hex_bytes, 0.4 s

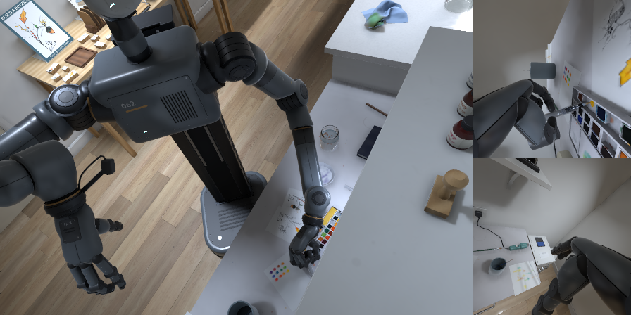R -369 538 154, 0 100 0, 17 0 -98, 96, tips 17 -13 122, 29 106 123, 6 107 125, -18 107 121. L 12 1003 212, 26 66 -70, 87 15 46, 1, tips 18 -33 108, 25 -57 109, 6 -44 69, -13 -41 62. Base. Camera 1796, -19 82 54, 98 22 0

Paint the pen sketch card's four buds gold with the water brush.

8008008008008008000008008008008008008008008008008008008007A483F799800800800FF1800800800800800800800800800800800800800800800
